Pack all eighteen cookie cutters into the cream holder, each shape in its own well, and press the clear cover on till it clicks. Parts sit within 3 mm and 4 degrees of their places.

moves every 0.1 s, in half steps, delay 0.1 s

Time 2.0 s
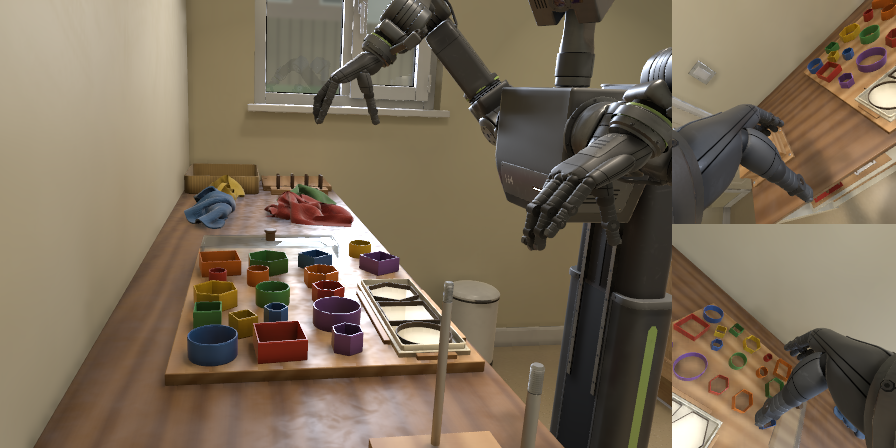C513 R505509503500600500401500484081t513490603i518589604m503590605r489590602l476588586e546452582 L566534402500600500599500516081t513510603i518411604m503410605r489410602l476412586e656524408

hold
hold
hold
hold
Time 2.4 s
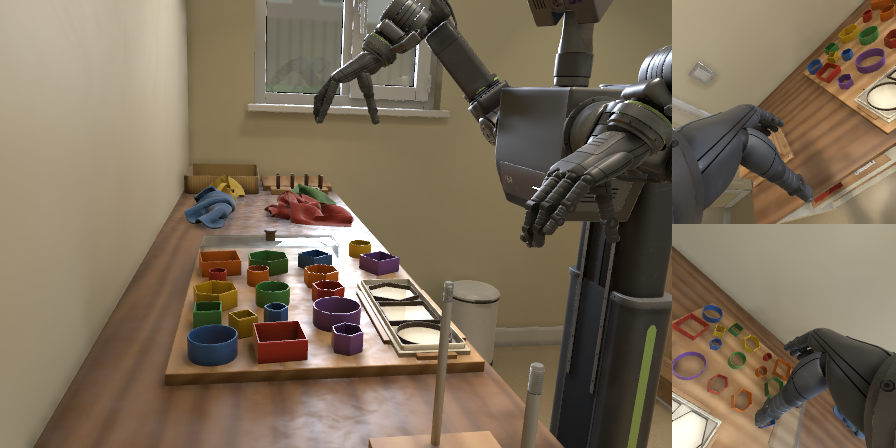C513 R505509504500600500401500484081t513490603i518589604m503590605r489590602l476588586e546452582 L566534402500600500599500516081t513510603i518411604m503410605r489410602l476412586e656524408

hold
hold
hold
hold
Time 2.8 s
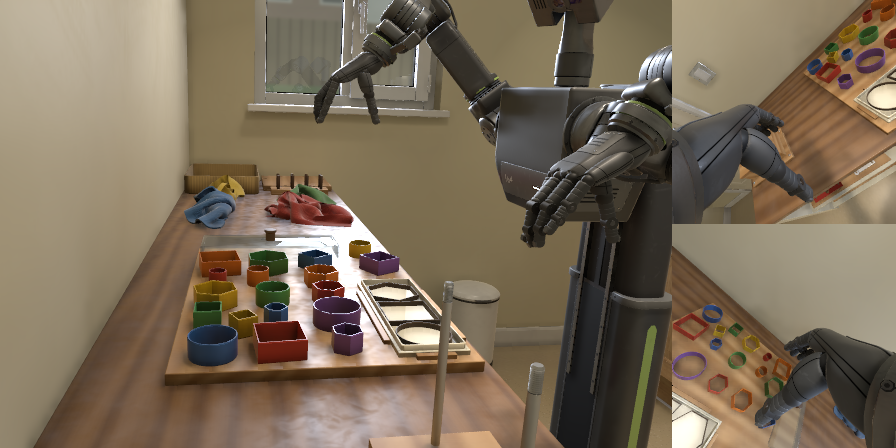C513 R505508504500600500401500484081t513490603i518589604m503590605r489590602l476588586e546452582 L566534403500600500599500516081t513510603i518411604m503410605r489410602l476412586e656524408

hold
E490503
E465510
E434518
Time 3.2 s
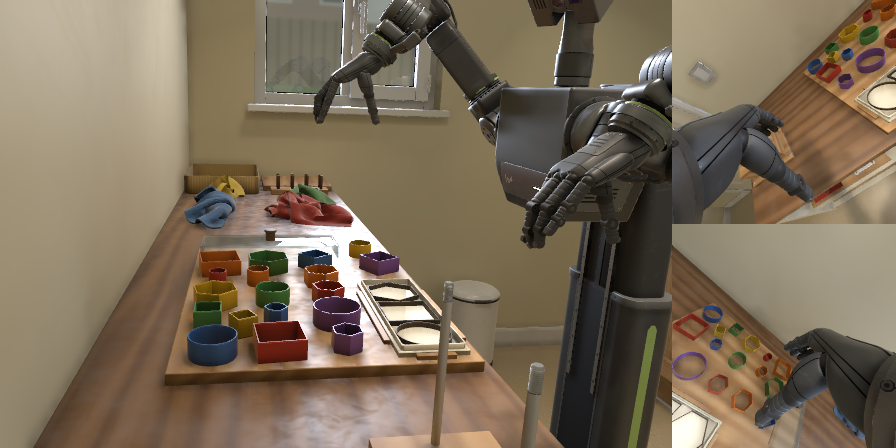C513 R505509504500600500401500484081t513490603i518589604m503590605r489590602l476588586e546452582 L566534402500600500599500516081t513510603i518411604m503410605r489410602l476412586e656524408

E413524
E413525
E434519
hold
